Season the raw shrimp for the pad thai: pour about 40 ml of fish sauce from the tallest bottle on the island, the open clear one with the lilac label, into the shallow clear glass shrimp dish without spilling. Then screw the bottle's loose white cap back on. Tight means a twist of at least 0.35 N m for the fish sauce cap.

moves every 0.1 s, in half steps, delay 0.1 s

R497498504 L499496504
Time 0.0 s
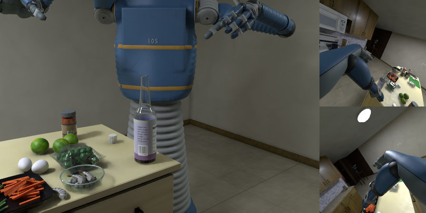C515 R362492581544533417420472447154t526483696i537667699m507668700r478668694e422404667 L558511588422554468478525594154t526517696i537333699m507332700r478331694e677510719

R497502504 L499500504
R497514504e501522494 L499512504e502506490
R497532504e501538494 L497530504e502524490
R497552504e497554493 L497550504e502540492
R497560504e494562491 L498558502e501548494
R497560504e494562491 L497558504e501548494
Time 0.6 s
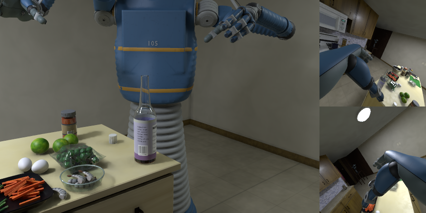C515 R362497581544533417420472446154t526483696i537667699m507668700r478668694e422409667 L558516589422554468478525594154t526517696i537333699m507332700r478331694e677515719

R497554504e497560493 L499552504e501546494
R497550504e501558496 L499548504e502544492
R497550504e501558496 L499550504e502544492
R497550504e503558496 L499550504e502544490
R497548504e505556497 L497546504e502544490
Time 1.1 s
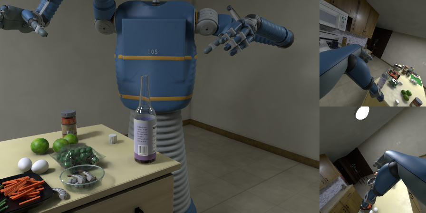C515 R362509581544533417420472447154t526483696i537667699m507668700r478668694e421421666 L558528588422554468478525594154t526517696i537333699m507332700r478331694e677527720

R497538504e510552502 L497536504e502542488
R497522504e508534502 L497520504e502524488
hold
hold
hold
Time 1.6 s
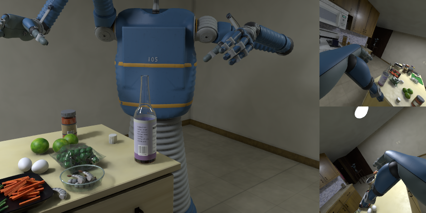C515 R362517581544533417420472447154t526483696i537667699m507668700r478668694e422429667 L558536588422554468478525594154t526517696i537333699m507332700r478331694e677535719

hold
hold
hold
R510506502501498504500t500506502i500494501m500493500r500493500 L491506496500498502500t500494502i500506501m500507500r500507500
R524512501502494509500t500511502i500489501m500488500r500488500 L484516489501496504500t500489502i500512501m500512500r500512500
R541520498505492515500t500511501i500488501m500488500r500488500 L472530478500492508500t500489501i500512501m500512500r500512500
